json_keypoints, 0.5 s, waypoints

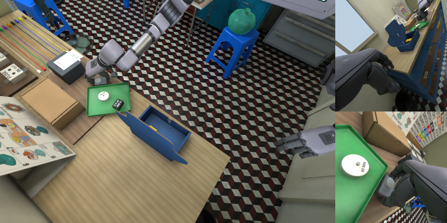R 431 -626 829, -16 -13 -98, 63 -78 0, 55, tips 15 10 125, 23 80 125, 5 80 125, -11 40 60, -27 37 55. L 419 201 973, 16 -19 -97, -62 74 -25, 45, tips 15 -17 124, 23 -77 125, 5 -77 125, -11 -40 66, -27 -38 59. Base. Camera 750 -130 1506, -42 -15 -89, -45 89 6
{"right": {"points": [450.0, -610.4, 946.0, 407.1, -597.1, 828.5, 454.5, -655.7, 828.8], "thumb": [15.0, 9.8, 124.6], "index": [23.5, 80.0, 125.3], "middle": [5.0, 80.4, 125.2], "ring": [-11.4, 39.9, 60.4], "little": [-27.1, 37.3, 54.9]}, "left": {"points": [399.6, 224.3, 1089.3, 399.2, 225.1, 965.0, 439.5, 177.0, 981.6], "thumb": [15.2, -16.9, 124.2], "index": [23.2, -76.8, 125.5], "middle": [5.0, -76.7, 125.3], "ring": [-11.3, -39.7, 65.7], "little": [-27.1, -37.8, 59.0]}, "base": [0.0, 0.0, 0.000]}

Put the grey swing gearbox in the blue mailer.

{"right": {"points": [451.6, -599.5, 1008.2, 413.2, -594.7, 890.7, 454.3, -638.9, 890.9], "thumb": [15.0, 22.8, 123.6], "index": [22.5, 73.6, 124.6], "middle": [5.0, 73.1, 123.5], "ring": [-11.5, 41.7, 55.8], "little": [-27.3, 39.1, 51.3]}, "left": {"points": [399.6, 224.4, 1089.4, 399.2, 225.1, 965.0, 439.6, 177.0, 981.6], "thumb": [15.4, -17.0, 124.6], "index": [23.0, -77.6, 125.7], "middle": [5.0, -77.3, 125.8], "ring": [-11.6, -40.4, 65.0], "little": [-27.4, -37.9, 58.7]}}
